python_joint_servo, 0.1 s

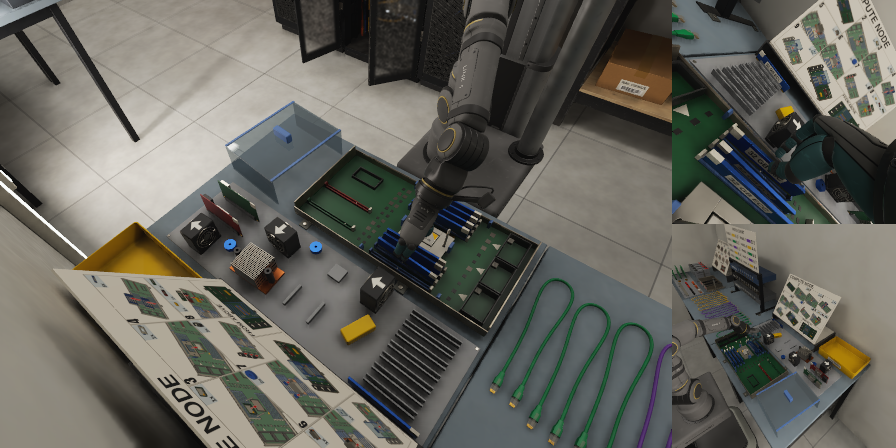R joints -53 -2 -31 117 -36 35 47, 469 115 60, 3 -8 -100, 100 -3 4, 2, tips 13 29 105, 13 50 106, 6 37 62. Torso joints 367. Base. Camera 823 269 684, -42 -40 -81, -63 77 -5
arm.servo_j([-0.929, -0.042, -0.536, 2.050, -0.629, 0.603, 0.816])
arm.gripper.move(0.002)
arm.move_thumb(0.013, 0.029, 0.105)
arm.move_index(0.013, 0.050, 0.106)
arm.move_middle(0.006, 0.037, 0.062)
torso.move(0.367)
base.move(0.000, 0.000, 0.000)

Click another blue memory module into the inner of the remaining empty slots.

arm.servo_j([-0.920, -0.059, -0.575, 2.033, -0.427, 0.588, 0.618])
arm.move_thumb(0.012, 0.029, 0.105)
